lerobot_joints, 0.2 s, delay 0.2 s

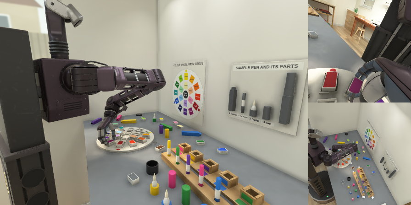R joints 90 13 -123 127 115 -72 -78, 194 -75 32, 1 -35 -94, -99 -10 3, 33, tips 13 16 105, 20 62 105, 6 61 105, -8 36 47, -18 35 43. Torso joints 619. Base. Camera -186 -688 349, 74 64 -19, 65 -76 -1
{"j1.pos": 90.1, "j2.pos": 12.7, "j3.pos": -123.0, "j4.pos": 126.9, "j5.pos": 114.7, "j6.pos": -71.9, "j7.pos": -78.4, "grip.pos": 41, "thumb_x.pos": 12.7, "thumb_y.pos": 15.8, "thumb_z.pos": 104.6, "index_x.pos": 20.0, "index_y.pos": 61.6, "index_z.pos": 105.2, "middle_x.pos": 5.5, "middle_y.pos": 61.1, "middle_z.pos": 104.6, "ring_x.pos": -8.1, "ring_y.pos": 36.3, "ring_z.pos": 47.1, "little_x.pos": -18.4, "little_y.pos": 35.3, "little_z.pos": 42.7, "t1.pos": 618.7, "forward.pos": 0.0, "left.pos": 0.0, "turn_left.pos": 0.0}

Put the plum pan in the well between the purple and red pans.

{"j1.pos": 89.9, "j2.pos": 12.7, "j3.pos": -123.1, "j4.pos": 126.9, "j5.pos": 114.5, "j6.pos": -71.8, "j7.pos": -78.4, "grip.pos": 55, "thumb_x.pos": 12.6, "thumb_y.pos": 11.0, "thumb_z.pos": 104.5, "index_x.pos": 20.0, "index_y.pos": 67.6, "index_z.pos": 105.1, "middle_x.pos": 5.5, "middle_y.pos": 68.3, "middle_z.pos": 104.9, "ring_x.pos": -8.2, "ring_y.pos": 35.3, "ring_z.pos": 50.1, "little_x.pos": -17.4, "little_y.pos": 32.3, "little_z.pos": 45.7, "t1.pos": 618.5, "forward.pos": -0.2, "left.pos": 0.0, "turn_left.pos": 0.0}
